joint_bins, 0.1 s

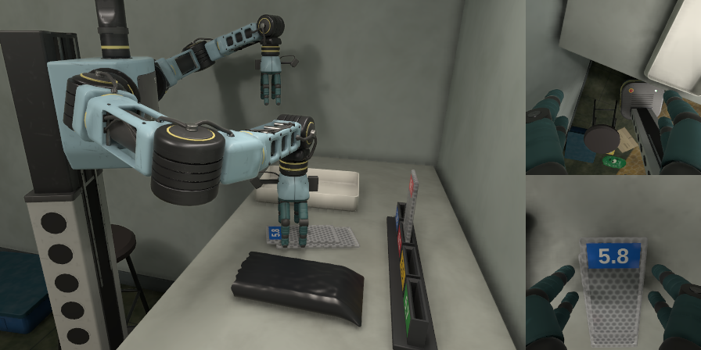R joints 74 54 -83 112 79 -88 -28, 438 -198 26, 0 0 -100, 7 100 0, 89, tips 19 -53 131, 19 53 131, -19 52 131, -19 -53 131. L joints 116 64 -93 102 -74 107 -49, 443 300 245, 0 0 -100, 0 -100 0, 112, tips 19 66 131, 19 -66 131, -19 -66 131, -19 66 131. Torso joints 641. Base. Camera 312 -908 412, 8 94 -34, 100 -9 0

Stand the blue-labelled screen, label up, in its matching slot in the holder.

128 128 128 128 128 128 128 204 128 128 128 128 128 128 128 128 128 128 128 128 128 128 128 128 128 128 128 255 128 128 128 128 128 128 128 128 128 128 128 128 128 128 128 128
